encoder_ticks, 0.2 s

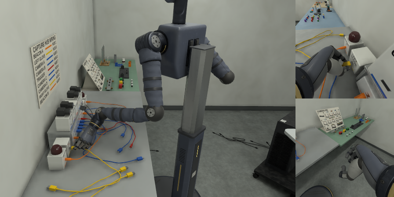R joints -46 13 52 137 70 -67 9, 264 -371 241, 19 49 -85, 93 -37 0, 17, tips 17 24 106, 17 69 108, 6 43 74, -10 40 66, -21 39 60. L joints -27 13 19 100 -32 -75 147, 249 564 41, 44 45 -78, 72 -70 1, 1, tips 16 -33 124, 16 -58 126, 5 -40 64, -10 -38 59, -21 -38 54. Torso joints 909. Base. Camera -666 1125 776, 57 -72 -40, -77 -64 5
1525,2196,2634,3606,2850,1285,2147,17,17,24,106,17,69,108,6,43,74,-10,40,66,-21,39,60,1745,2199,2263,3187,1679,1195,3716,1,16,-33,124,16,-58,126,5,-40,64,-10,-38,59,-21,-38,54,909,0,0,2048

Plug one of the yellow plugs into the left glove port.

1526,2196,2633,3606,2848,1285,2149,17,16,24,106,16,70,108,7,43,74,-10,41,66,-21,39,59,1765,2195,2264,3176,1674,1179,3718,0,21,-73,103,25,-17,100,5,-40,64,-10,-38,58,-20,-38,54,909,0,0,2048
